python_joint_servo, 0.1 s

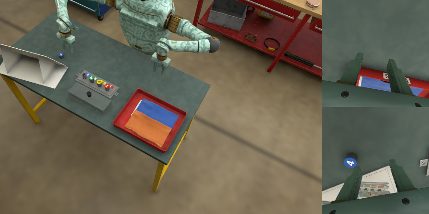R joints 117 64 -104 107 119 -97 73, 521 -336 944, 17 0 -99, 1 100 0, 51. L joints 137 70 -115 136 127 -100 94, 397 281 978, 15 -1 -99, 0 100 -1, 44. Torso joints 244. Base. Camera 1377 665 2271, -49 -16 -85, -45 89 9
right.servo_j([2.039, 1.111, -1.812, 1.867, 2.076, -1.688, 1.276])
right.gripper.move(0.051)
left.servo_j([2.389, 1.227, -2.001, 2.368, 2.223, -1.753, 1.644])
left.gripper.move(0.044)
torso.move(0.244)
base.move(0.000, 0.000, 0.000)

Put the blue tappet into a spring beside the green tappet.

right.servo_j([2.012, 1.173, -1.801, 1.827, 2.060, -1.682, 1.176])
